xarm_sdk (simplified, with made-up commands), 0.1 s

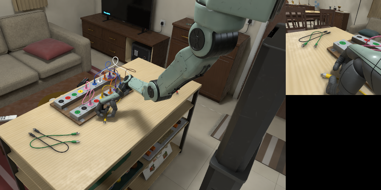R 592 -65 18, -25 43 -87, 83 55 3, 7, tips 22 37 129, 24 75 130, 8 52 89, -14 49 80. Base. Camera -118 680 931, 43 -69 -58, -81 -58 9
arm.set_servo_cartesian([591.6, -65.3, 18.3, 177.8, -29.8, 124.5])
arm.set_gripper_position(55)
arm.move_thumb(22.2, 37.1, 128.8)
arm.move_index(23.7, 75.0, 130.4)
arm.move_middle(8.0, 52.1, 89.2)
arm.move_ring(-13.7, 48.7, 79.6)
base.move(0.0, 0.0, 0.0)

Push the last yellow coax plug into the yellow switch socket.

arm.set_servo_cartesian([584.9, -56.8, 4.1, 177.7, -29.8, 124.5])
arm.set_gripper_position(51)
arm.move_index(23.7, 74.8, 130.3)
arm.move_middle(8.0, 52.2, 89.4)
arm.move_ring(-13.7, 48.7, 79.8)
base.move(-0.1, 0.0, 0.0)
